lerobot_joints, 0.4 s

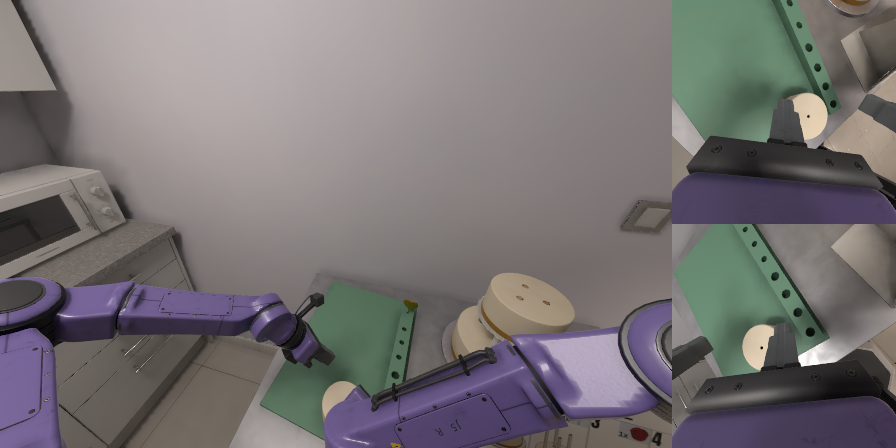R joints 119 0 62 122 47 88 130, 381 21 152, 56 -10 -82, -45 -87 -20, 0. L joints 121 64 43 126 85 38 4, 456 152 149, 27 -50 -82, -67 -71 21, 0. Torso joints 759. Base. Camera 136 28 720, 82 27 -50, 31 -95 0
{"right_j1.pos": 118.9, "right_j2.pos": 0.0, "right_j3.pos": 61.5, "right_j4.pos": 122.4, "right_j5.pos": 46.7, "right_j6.pos": 88.3, "right_j7.pos": 130.0, "right_grip.pos": 0, "left_j1.pos": 120.6, "left_j2.pos": 63.9, "left_j3.pos": 43.1, "left_j4.pos": 126.0, "left_j5.pos": 84.9, "left_j6.pos": 38.3, "left_j7.pos": 3.9, "left_grip.pos": 0, "t1.pos": 759.5, "forward.pos": 0.0, "left.pos": 0.0, "turn_left.pos": 0.0}

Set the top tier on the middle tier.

{"right_j1.pos": 114.0, "right_j2.pos": -8.3, "right_j3.pos": 59.2, "right_j4.pos": 118.8, "right_j5.pos": 43.6, "right_j6.pos": 89.0, "right_j7.pos": 138.0, "right_grip.pos": 0, "left_j1.pos": 115.4, "left_j2.pos": 63.3, "left_j3.pos": 41.1, "left_j4.pos": 125.3, "left_j5.pos": 82.7, "left_j6.pos": 32.3, "left_j7.pos": 3.8, "left_grip.pos": 0, "t1.pos": 758.4, "forward.pos": -0.1, "left.pos": 0.0, "turn_left.pos": 0.0}
